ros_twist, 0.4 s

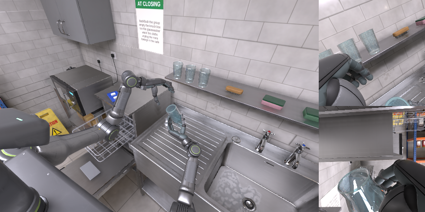R 796 11 270, 65 39 65, -10 90 -43, 63, tips 18 16 148, 25 97 149, 4 96 149, -15 95 144, -33 92 130. L 767 82 427, 26 -35 -90, -85 36 -39, 101, tips 18 4 148, 25 -115 149, 5 -115 149, -15 -116 145, -33 -117 126. Camera 95 -263 913, 70 40 -59, 49 -87 -1

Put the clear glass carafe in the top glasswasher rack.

right_twist: {linear: {x: 0.000, y: 0.010, z: -0.003}, angular: {x: 0.00, y: 0.00, z: 0.00}}
right_gripper: {position: 0.048}
right_thumb: {thumb_x: 0.000, thumb_y: 0.000, thumb_z: 0.000}
right_index: {index_x: 0.000, index_y: 0.000, index_z: 0.000}
right_middle: {middle_x: 0.000, middle_y: 0.000, middle_z: 0.000}
right_ring: {ring_x: 0.000, ring_y: 0.000, ring_z: 0.000}
right_little: {little_x: 0.000, little_y: 0.000, little_z: 0.000}
left_twist: {linear: {x: -0.009, y: -0.020, z: -0.061}, angular: {x: -0.03, y: -0.04, z: -0.04}}
left_gripper: {position: 0.101}
left_thumb: {thumb_x: 0.000, thumb_y: 0.000, thumb_z: 0.000}
left_index: {index_x: 0.000, index_y: 0.000, index_z: 0.000}
left_middle: {middle_x: 0.000, middle_y: 0.000, middle_z: 0.000}
left_ring: {ring_x: 0.000, ring_y: 0.000, ring_z: 0.000}
left_little: {little_x: 0.000, little_y: 0.000, little_z: 0.000}
